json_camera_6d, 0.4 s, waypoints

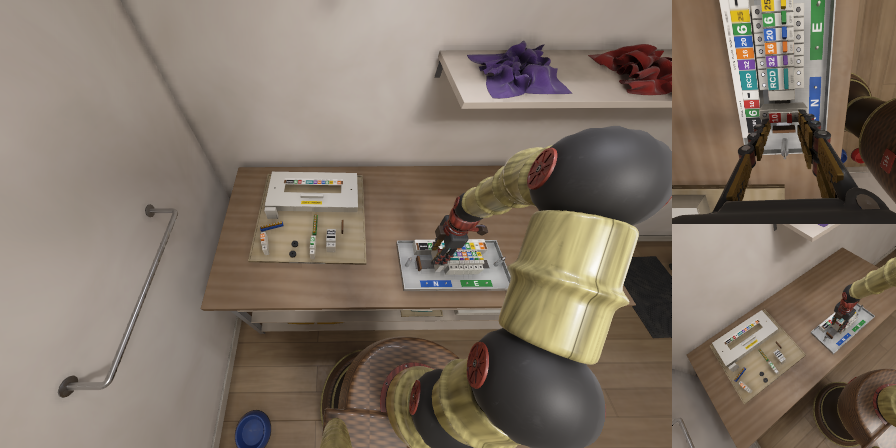R 358 105 917, 0 54 84, 1 84 -54, 44. Base. Camera 1759, 0 -54 -84
{"arm": {"position": [0.358, 0.105, 0.917], "rotation": [1.000, -0.007, 0.000, 0.006, 0.841, -0.541], "gripper": 0.044}, "base": [0.000, 0.000, 0.000]}

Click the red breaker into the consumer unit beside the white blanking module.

{"arm": {"position": [0.367, 0.118, 0.941], "rotation": [1.000, -0.015, 0.005, 0.015, 0.840, -0.542], "gripper": 0.033}, "base": [0.000, 0.000, 0.000]}
